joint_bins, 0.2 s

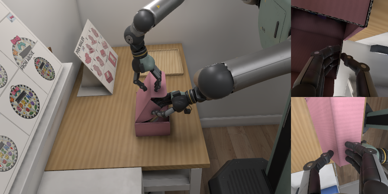R joints 108 -9 -127 53 -72 49 -27, 591 19 214, -21 5 -98, -98 4 21, 30, tips 0 -25 145, 23 23 146, 0 23 147, -23 23 146. L joints 87 22 -124 117 -43 -85 84, 577 78 134, 92 -3 -39, -4 99 -15, 0, tips 0 11 145, 23 -5 145, 0 -7 146, -23 -8 147. Torso joints 769. Base. Camera 573 989 890, 3 -80 -60, -100 0 -6

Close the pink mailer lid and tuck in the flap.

128 128 128 128 128 128 128 60 128 128 128 128 128 129 128 128 128 128 128 128 129 128 127 128 128 129 129 0 128 129 128 128 128 128 128 128 128 128 127 128 128 128 128 128
